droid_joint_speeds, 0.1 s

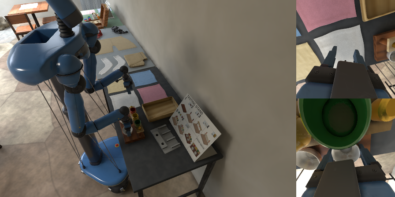R joints -28 -19 117 0 -98 11, 291 -104 874, 0 0 -100, 29 -96 0, 81. L joints 22 -23 136 5 -106 -29, 294 282 962, 14 -4 -99, -14 -99 2, 55. Torso joints 781. Base. Camera 481 -965 2015, -1 73 -68, 100 -1 -3

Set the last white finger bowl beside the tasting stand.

[0.00, 0.01, 0.01, 0.00, -0.02, 0.00, 0.00, 0.00, 0.00, 0.00, 0.00, 0.00, 0.00, 0.41, 0.001, 0.000, 0.000, 0.00]
